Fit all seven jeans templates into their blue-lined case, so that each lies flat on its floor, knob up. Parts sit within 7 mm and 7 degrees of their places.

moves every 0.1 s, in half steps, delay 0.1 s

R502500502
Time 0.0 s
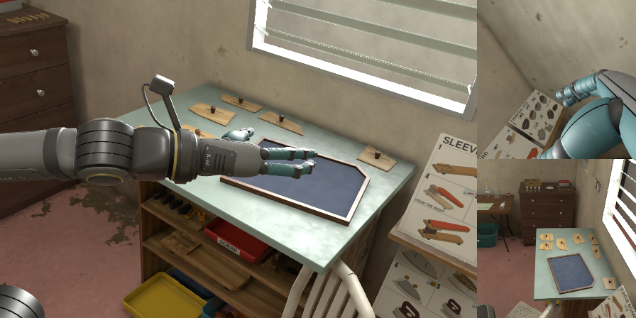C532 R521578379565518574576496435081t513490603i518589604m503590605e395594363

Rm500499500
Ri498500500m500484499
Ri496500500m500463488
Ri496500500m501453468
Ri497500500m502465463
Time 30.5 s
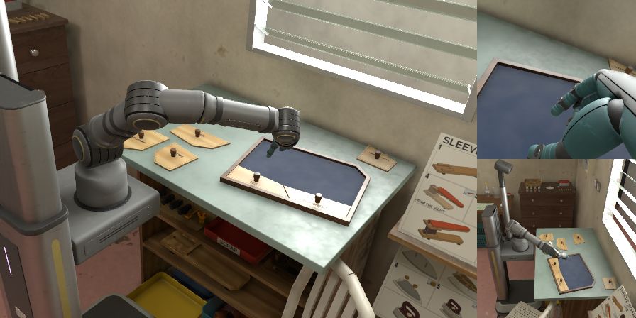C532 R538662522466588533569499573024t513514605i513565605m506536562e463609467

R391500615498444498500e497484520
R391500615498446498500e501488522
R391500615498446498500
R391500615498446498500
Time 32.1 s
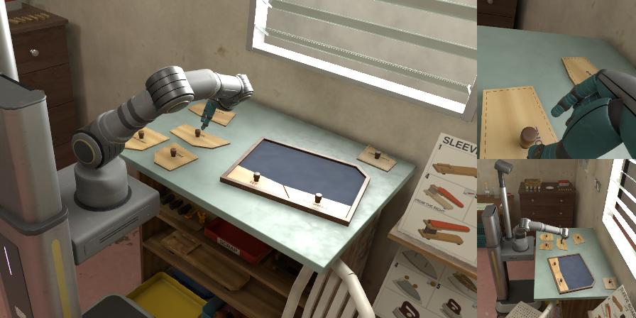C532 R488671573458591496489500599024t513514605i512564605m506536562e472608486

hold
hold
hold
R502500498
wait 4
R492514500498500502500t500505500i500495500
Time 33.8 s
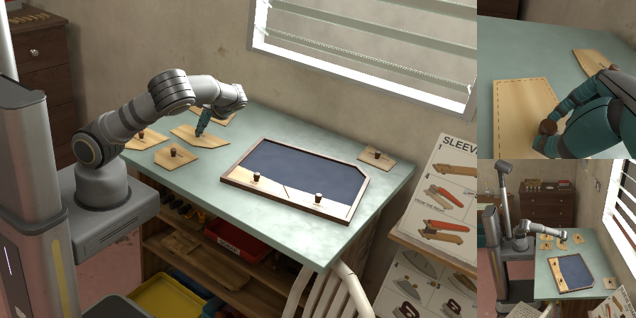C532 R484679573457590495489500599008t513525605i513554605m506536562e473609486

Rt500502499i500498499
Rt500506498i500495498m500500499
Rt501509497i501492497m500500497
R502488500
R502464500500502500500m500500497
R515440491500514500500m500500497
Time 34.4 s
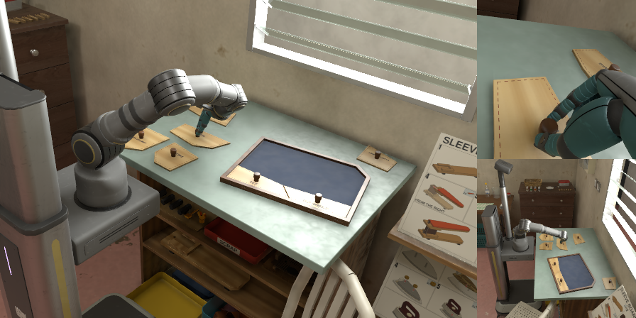C532 R484678573457590495489500599005t513527604i513552605m506537560e473609486

R535424476500532500500e450464469
R559426454500554500500m500500497e433458458
R580438439500574500500e419454455
R592458428500588500500
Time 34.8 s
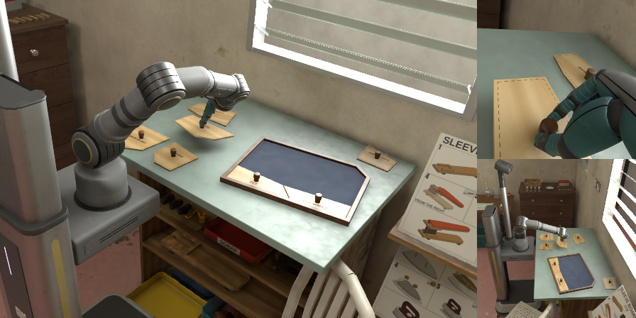C532 R489668570458591502504500600005t513527604i513552605m506537557e466604482

R598478424500594500500m500500498
R600492424500596500500
R600498424500596502500
R600500424500596500500m500501498
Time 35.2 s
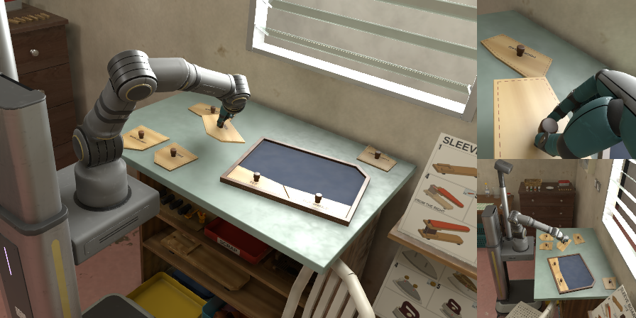C532 R504662559464591522552500585005t513527604i513552605m506537555e453597477

R600500424500596500500
R598500424498596500500
R598502426498596500500
R594502428498594500500
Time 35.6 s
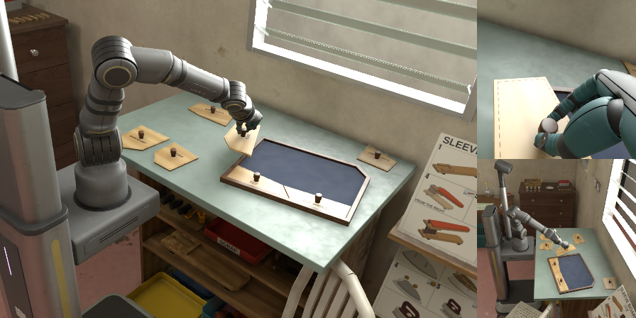C532 R521662547480590538589501546006t513527604i513552605m506538553e443592482

R590500434500588498500
R581496441500578496500
R571494450500568496500
R564494458498562498500
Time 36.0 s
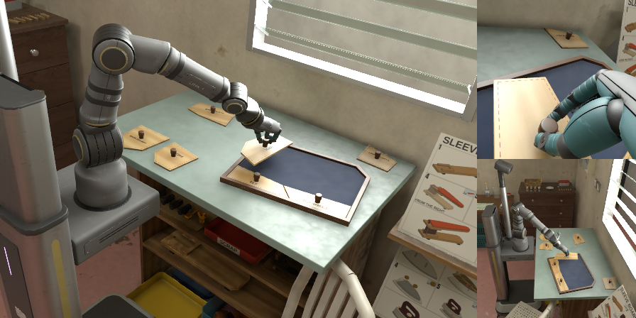C532 R536663535500590543600501498006t513527604i513552605m506538553e442589493

R560494460498558498500
R562498458498562498500
R569498452498570498500
R581498445498578498500
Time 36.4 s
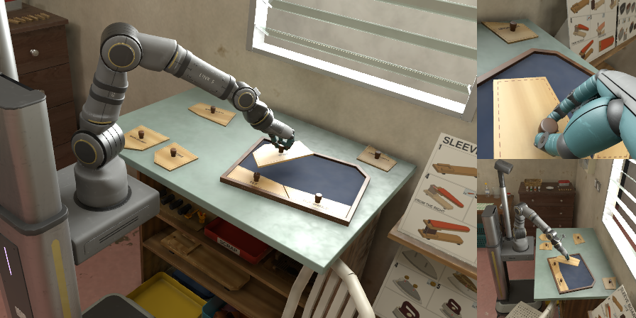C532 R546663528514590541593501464006t513527604i513552605m506538553e445589498

R592498438496588498500
R594502436496590498500e590544529
R593510440496588498500
R581522447496578498500
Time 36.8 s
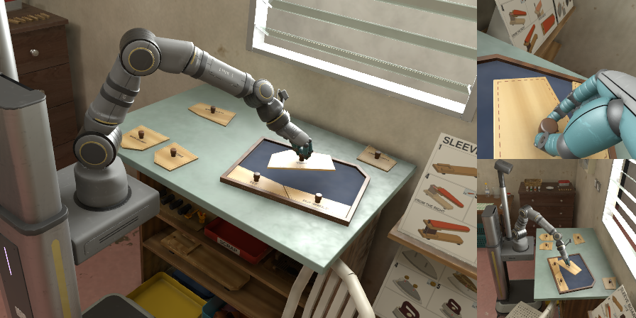C532 R560663518530590530568502427006t513527604i513552605m506538553e456594503

R566538458496564498500
R546546471496546498500
R527546484498528498500
R514536493
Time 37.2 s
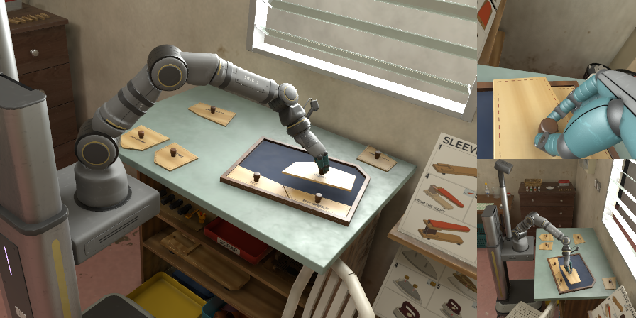C532 R572667510539591516535501406006t513527604i513552605m506538553e470604507

R504522498
hold
hold
hold
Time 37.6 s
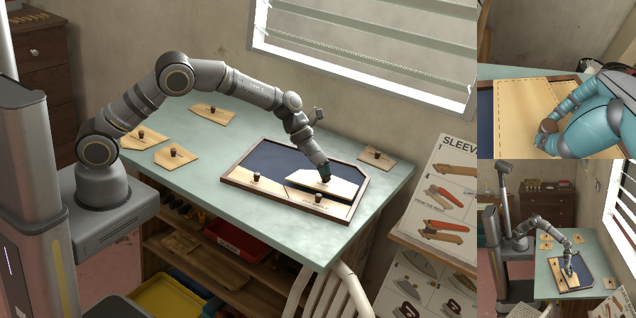C532 R574672509541590513530500404006t513527604i513552605m506538553e472607508

hold
R500504500498500500500
R500508500496500500500
R500514500
R500516500
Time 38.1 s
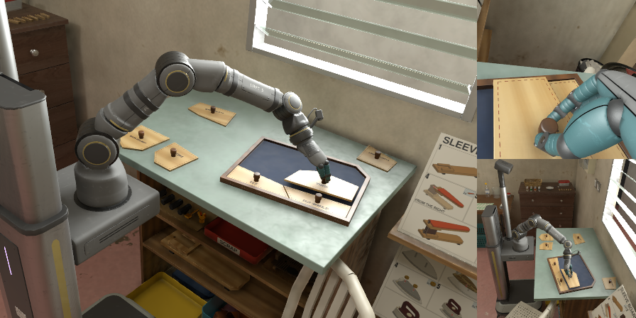C532 R574673509541591512530500404006t513527604i513552605m506538553e473607509

R500516498
R500512496
R502508494
R501504490
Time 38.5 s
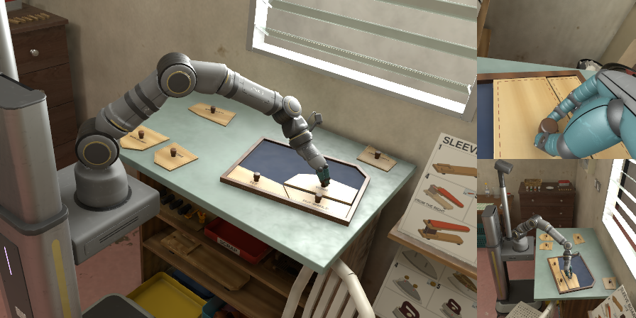C532 R574675509541591511530499405006t513527604i513552605m506538553e473608509

R502502492
hold
hold
R500500500
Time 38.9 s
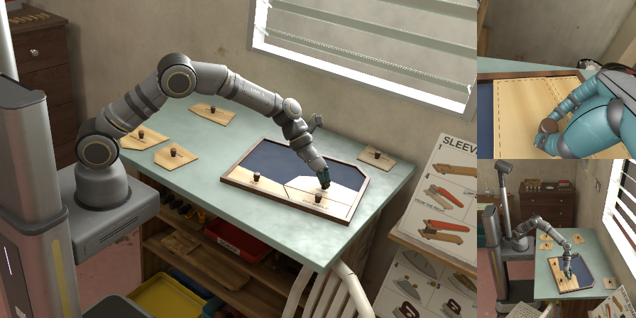C532 R574676507541591511530499405006t513527604i513552605m506538553e474608509

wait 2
Rt500504499i500496499
R500500500500500498500t501500500i500499500
Rt500499500i500501500
R500498500502500496500t500498500i500502500
R500488500t500498500i500502500
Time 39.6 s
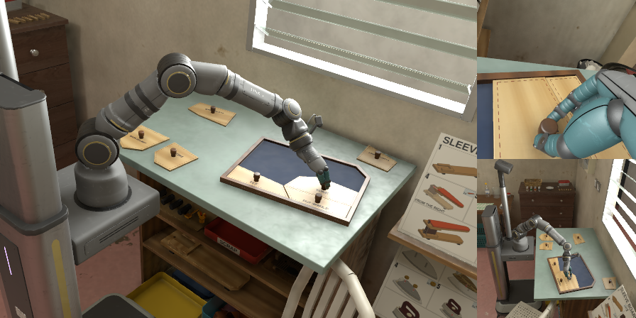C532 R574676507541590511530498405008t513525605i513553605m506538553e473608509

R498472502500498498500t500497500i500503500
R489450517500488500500t500492500i500508500m500499504
R476434536500474500500t500491500i500509500m500500505
R454430567500452500500m499500505
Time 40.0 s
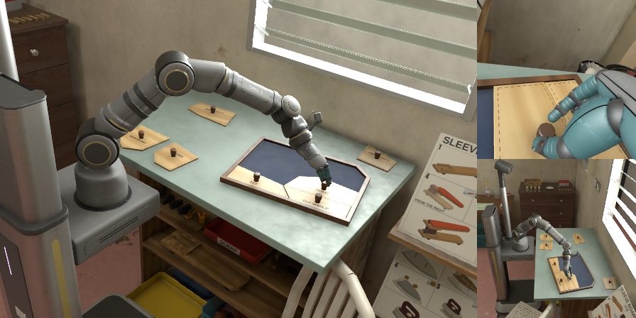C532 R574673508542590512531498405014t513521605i513557605m506537554e472606509

R434440594500432500500t500496500m499500505
R419458615500418502500m500499504
R411476624500410502500m500499503
R410490628500406502500m500500502
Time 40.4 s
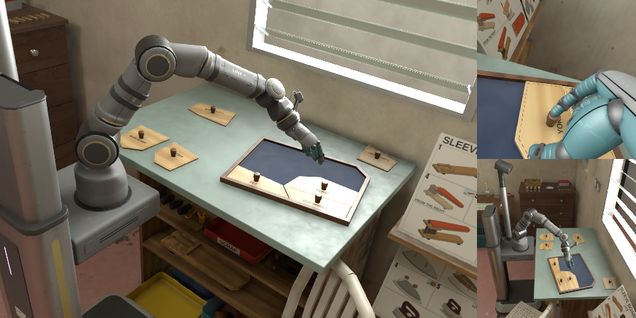C532 R565663521536590525560498420023t513515605i513564605m505537560e460596506

R410496630500406502500
R412498632500406502500e462484472
R414500631500406502500
R414500631500406502500
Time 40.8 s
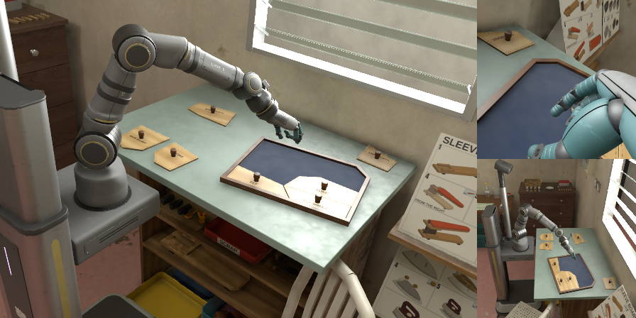C532 R549662543518590539592499460024t513514605i513564605m505537562e449591503

R414500633502404502500
R412498636502404502500
R412496636502404500500e567534446
R412494638504404500500e585548455
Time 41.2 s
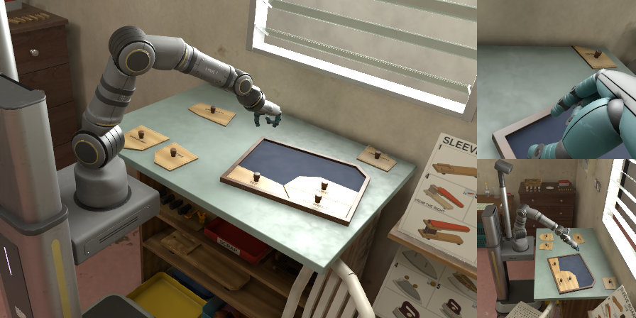C532 R534662564495591541599500512024t513514605i513564605m505537562e451592498

R414494635504406502500e600562470
R414494637502406502500
R412496638502406502500
R410500638502404502500
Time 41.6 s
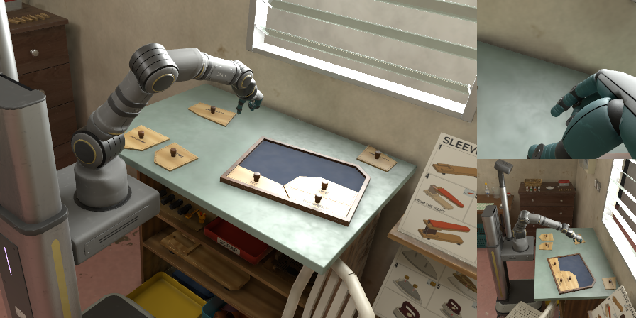C532 R519662586474591533580500561024t513514605i513564605m505537562e465600493

R412508636502406502500
R419524623502416502500
R430540604502430500500
R448550573500450500500
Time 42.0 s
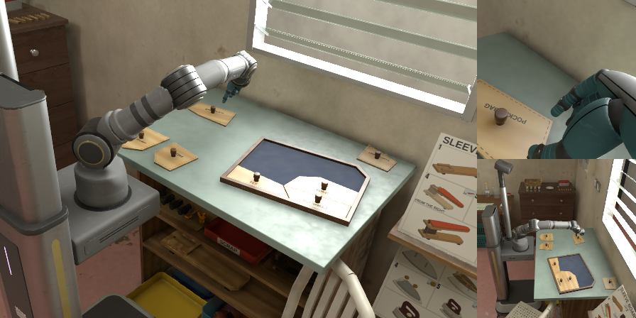C532 R504663607461591516538501592024t513514605i513564605m505537562e480615505

R469550546500468500500
R483536523
hold
R498506502
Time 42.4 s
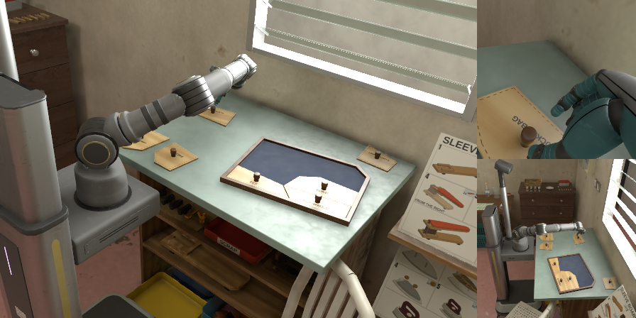C532 R497670617458591506516501599024t513514605i513564605m505537562e483624516

hold
hold
hold
R496514500t500505500i500495500
R490528503502500500500
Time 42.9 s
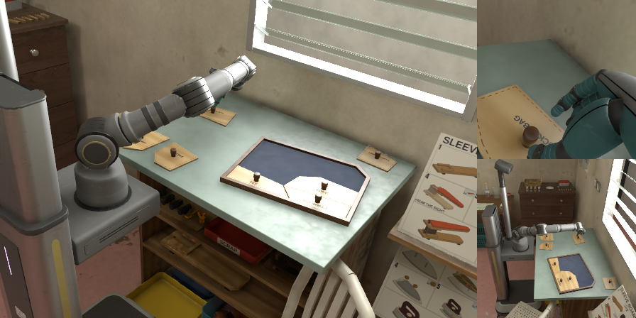C532 R497671617458591506515501599024t513514605i513564605m505537562e483625517

R484540503t500505500i500495500
R482540503t500505500i500495500
R486528503t500504500i500495500
Rt500505500i500495500
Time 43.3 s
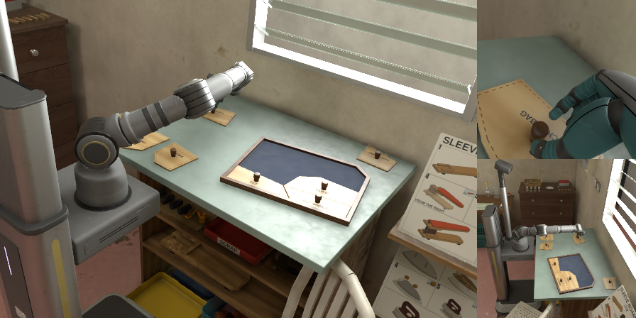C532 R495676617458591507515500599016t513520605i513559605m505537562e484626516

Rt500505500i500495500
Rt500505500i500495500
Rt500505500i500495500
Rt500501499i500498499
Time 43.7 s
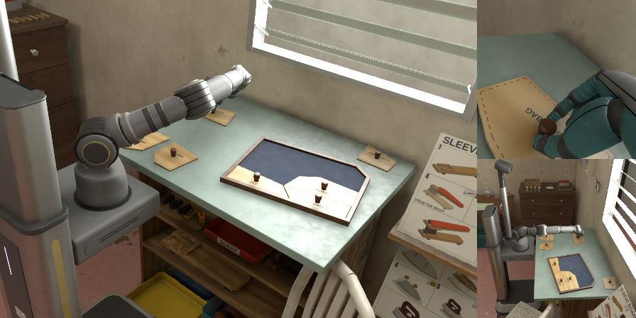C532 R494678618458591507515500599008t513525605i513553606m505537562e484626516

Rt500505498i501494498m500500499
Rt501509497i502491497m500500497
R502488498i501492498
R502466498500502500500m500500497
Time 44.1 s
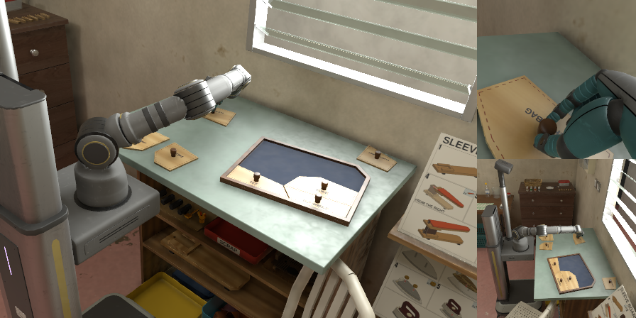C532 R494678618458591507515500599006t513526604i513552605m505537560e484626516

R507442488500514500500m500500497e491468479
R514426469500532500500
R525426448500554500500m500500497
R532438430500572500500
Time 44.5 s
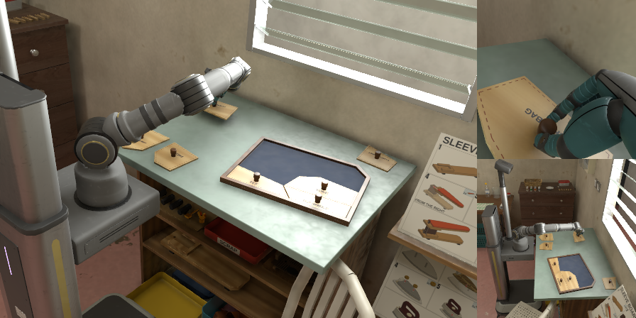C532 R496670615459591511525500597006t513526604i513552605m505537557e483622513

R537458420500584500500
R539476413500588500500m500500498
R539490411498590500500
R539498413498590500500
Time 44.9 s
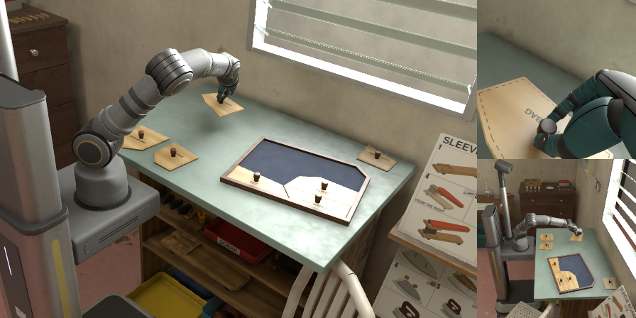C532 R502663603468591528566499576006t513526604i513552605m505537555e470603501

R539500415498590500500m500501498
R539500417500588500500
R535496424500584500500
R534494430500576500500
